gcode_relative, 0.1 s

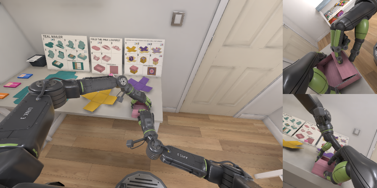R 444 57 836, 63 38 -68, 73 1 69, 9, tips 15 30 125, 15 65 126, 6 43 74, -10 40 66, -22 39 60. L 513 59 816, 0 -2 -100, 0 100 -2, 96, tips 16 3 124, 20 -109 122, 3 -106 125, -13 -106 121, -29 -101 104. Base. Head 6 46. Camera 102 9 1373, 69 7 -72, 10 -99 0

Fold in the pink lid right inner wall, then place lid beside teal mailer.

T1 G91 G1 X-0.7 Y-0.1 Z-3.2 A-0.2 B6.5 C0.1 S8.5
T1 M100 (index) 0.1 -1.2 -0.7
T2 G91 G1 X0.0 Y0.0 Z0.0 A0.0 B0.0 C0.0 S80.4
